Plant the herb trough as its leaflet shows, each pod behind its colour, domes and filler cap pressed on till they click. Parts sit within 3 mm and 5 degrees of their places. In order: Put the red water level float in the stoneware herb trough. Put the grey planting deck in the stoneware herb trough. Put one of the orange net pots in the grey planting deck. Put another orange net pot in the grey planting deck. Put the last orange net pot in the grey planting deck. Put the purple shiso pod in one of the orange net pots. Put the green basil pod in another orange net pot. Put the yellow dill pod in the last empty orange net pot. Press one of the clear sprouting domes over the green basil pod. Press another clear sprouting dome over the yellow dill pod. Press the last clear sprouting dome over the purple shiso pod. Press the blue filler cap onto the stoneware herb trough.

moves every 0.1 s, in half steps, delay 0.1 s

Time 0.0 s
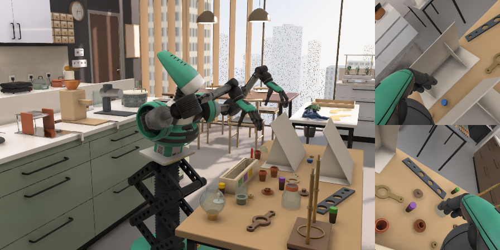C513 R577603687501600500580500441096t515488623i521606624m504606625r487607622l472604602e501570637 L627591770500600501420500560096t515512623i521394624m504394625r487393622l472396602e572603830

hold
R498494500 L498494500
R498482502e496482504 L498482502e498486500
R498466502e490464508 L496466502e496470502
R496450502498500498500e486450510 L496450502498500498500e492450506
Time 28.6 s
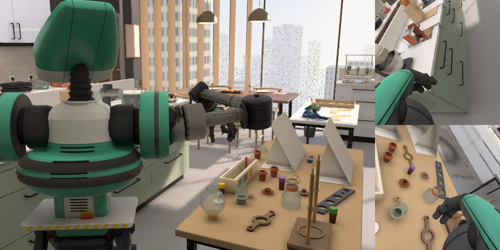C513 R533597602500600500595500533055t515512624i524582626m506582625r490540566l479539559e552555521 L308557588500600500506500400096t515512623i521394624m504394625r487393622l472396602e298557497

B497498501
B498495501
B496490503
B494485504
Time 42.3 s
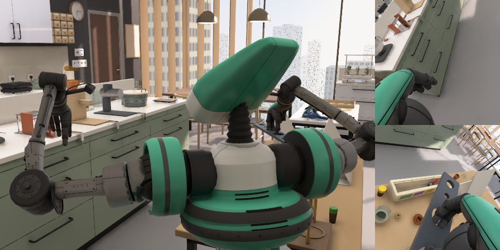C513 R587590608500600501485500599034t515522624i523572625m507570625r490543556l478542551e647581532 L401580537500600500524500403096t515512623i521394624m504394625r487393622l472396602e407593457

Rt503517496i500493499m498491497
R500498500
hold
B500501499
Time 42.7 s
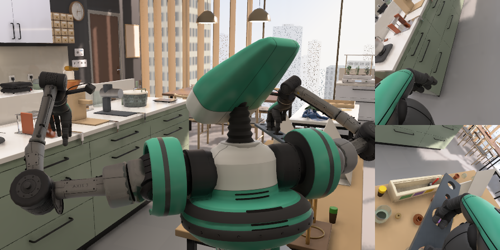C513 R587590608500600500485500599034t516522624i523573625m506570625r490543556l478542551e646581532 L401580537500600500524500403096t515512623i521394624m504394625r487393622l472396602e407593457

B502504496
R500498498500498500500 B504509492
B506515488
Rt501516496m500492497 B508520484
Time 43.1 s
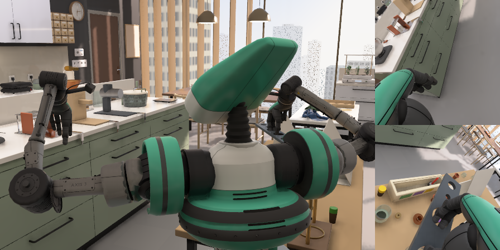C513 R587590607500600500487500599034t516522624i523573625m506570625r490543556l478542551e644581530 L400580540499600500522500402096t515512623i521394624m504394625r487393622l472396602e403593460

B510525480
B512529475
B514534471
B516538468
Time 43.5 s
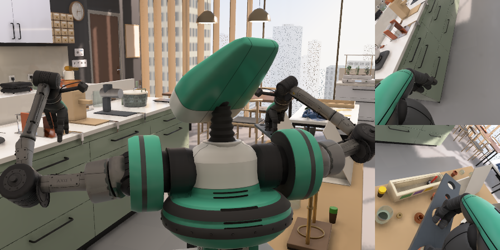C513 R584589605500600500493500600034t516522624i523572625m507570625r490543556l478542551e636581524 L393580551499600500515500401096t515512623i521394624m504394625r487393622l472396602e391593471

B518543464
B520547460
Rt500516497i500492499 B522551457
B523554455
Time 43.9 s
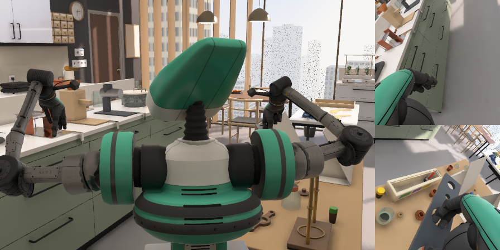C513 R579589603500600500505500600034t516522624i523572625m507570625r490543556l478542551e622581516 L383580570499600500504500400096t515512623i521394624m504394625r487393622l472396602e373593491

B525557452
B526560449
B528563446
B529565445
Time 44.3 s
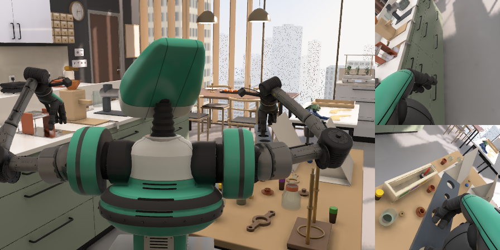C513 R572589600500600500519500598034t515522624i524572625m507570625r490543556l478542551e602581508 L374580597499600500489500401096t515512623i521394624m504394625r487393622l472396602e352593520

B530567443
B530569442
B531570440
B532571440
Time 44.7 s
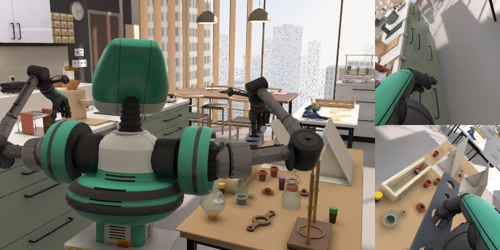C513 R564589599500600500535500594034t515522624i524572625m507570625r490543556l478542551e579581503 L368580628499600500473500404096t515512623i521394624m504394625r487393622l472396602e334593556

B532571439
B532571439
B532571439
B532571440
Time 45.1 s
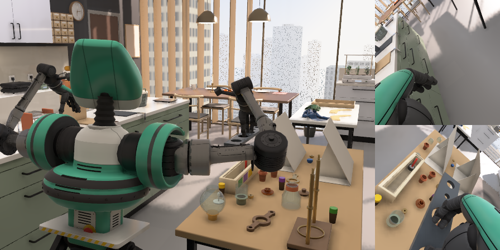C513 R556589599500600500551500586034t515522624i524572625m507570625r490543556l478542551e553581502 L368580662499600500457500410096t515512623i521394624m504394625r487393622l472396602e321593597

B531570441
B531569442
B530567443
B529565444
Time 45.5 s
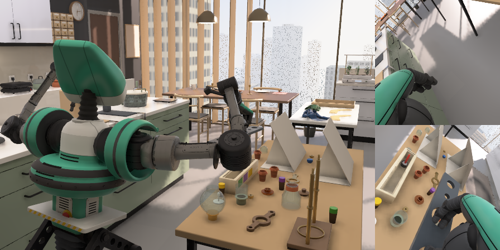C513 R547589600501600500565500576034t515522624i524572625m507570625r490543556l478542551e529581505 L373580694500600500442500419096t515512623i521394624m504394625r487393622l472396602e316593638

B528563447
B527561449
B525557451
B523554454
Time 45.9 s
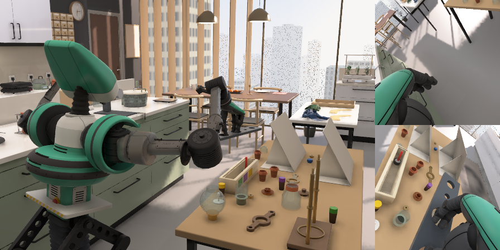C513 R541589603501600500575500566034t515522624i524572625m507570625r490543556l478542551e508581511 L382580722499600500430500428096t515512623i521394624m504394625r487393622l472396602e318593674

B522551457
B520547460
B518543464
B516539468
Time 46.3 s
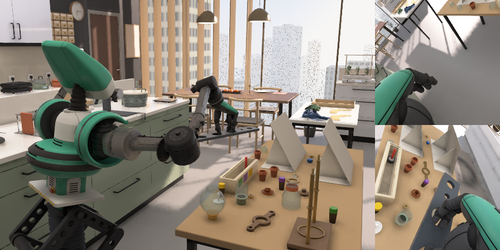C513 R536589605500600500583500556034t515522624i524572625m507570625r490543556l478542551e493581518 L392580742499600500423500437096t515512623i521394624m504394625r487393622l472396602e323593702

B514535471
B512529475
B510525479
B508520483
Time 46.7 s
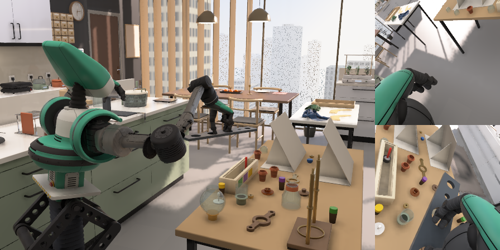C513 R533589607501600500586500550034t515522624i524572625m507570625r490543556l478542551e484581523 L400580754499600500418500443096t515512623i521394624m504394625r487393622l472396602e327593720

B506515487
B504509492
B502505496
B502502498
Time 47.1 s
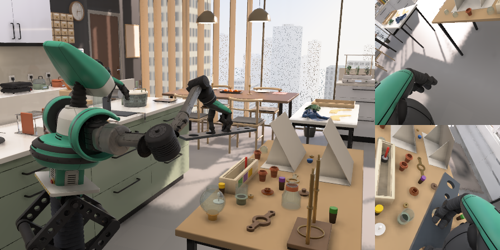C513 R532590608500600500588500548034t515522624i524572625m507570625r490543556l478542551e480581525 L403580758499600500417500445096t515512623i521394624m504394625r487393622l472396602e330593726

B506502497
B510503495
B515505492
B520506489
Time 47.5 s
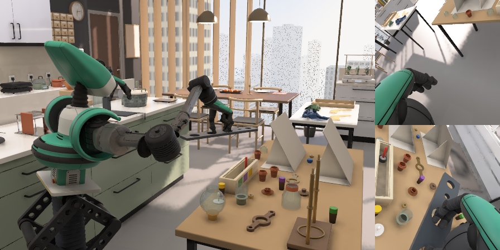C513 R534589608501600500589500547034t515522624i524572625m507570625r490543556l478542551e481581527 L407580760500600500416500446096t515512623i521394624m504394625r487393622l472396602e334593730

B525508487
B528509485
B532510482
B535511480
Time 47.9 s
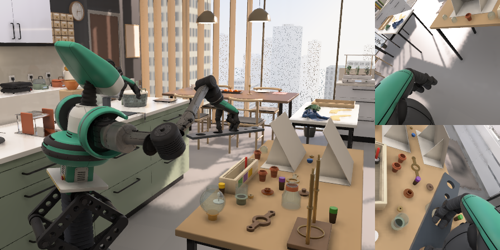C513 R541589611501600500590500543034t515522624i524572625m507570625r490543556l478542551e486581532 L422580769500600500413500450096t515512623i521394624m504394625r487393622l472396602e347593741

B538512478
R502500502 B541513477
B544513476
B545514476
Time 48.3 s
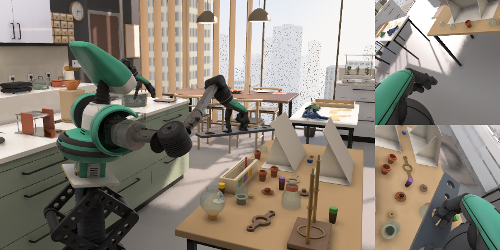C513 R553589614501600500593500537034t515522624i524572625m507570625r490543556l478542551e492581539 L443580779500600500410500456096t515512623i521394624m504394625r487393622l472396602e367593756

B545514475
B545514474
B546514474
B545514475
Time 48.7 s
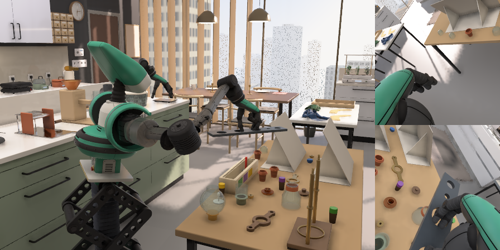C513 R565589616500600500595500530034t515522624i524572625m507570625r490543556l478542551e499581546 L469580789500600500407500462096t515512623i521394624m504394625r487393622l472396602e391593772

B544514476
B542513477
B540512478
B536511480
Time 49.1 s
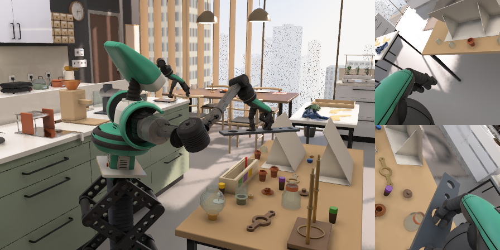C513 R578590618500600500597500523034t515522624i524572625m507570625r490543556l478542551e507581552 L493580797499600500405500469096t515512623i521394624m504394625r487393622l472396602e413593785

B533511481
B530510483
B526508486
B521507488
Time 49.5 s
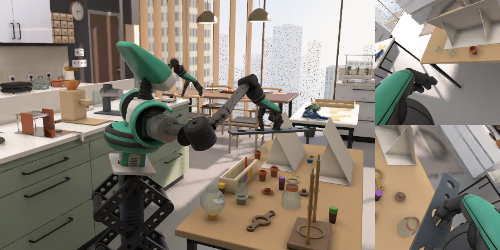C513 R587590618500600500598500518034t515522624i524572625m507570625r490543556l478542551e512581556 L510580801499600500404500473096t515512623i521394624m504394625r487393622l472396602e430593793

Rt501517496i501493499m498493498 B517505490
B513504493
B508502496
hold
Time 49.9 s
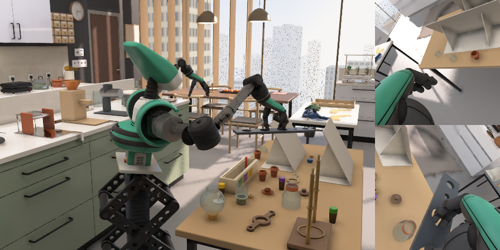C513 R591590618500600500599500516035t515522624i524572626m506570625r490543556l478542551e515581558 L519580803499600500403499475096t515512623i521394624m504394625r487393622l472396602e438593796

hold
hold
hold
hold
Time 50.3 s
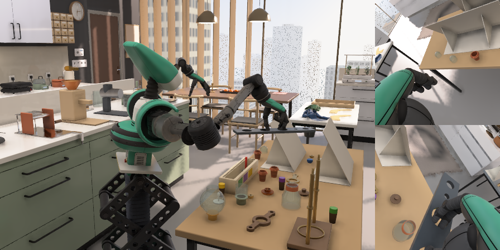C513 R590589618500600500599500516035t515522624i524572626m506570625r490543556l478542551e515581558 L518580802500600500403500476096t515512623i521394624m504394625r487393622l472396602e438593796

R494512524500492500500
R486526546500484500500
R479540568500476500500
R477548578500474500500
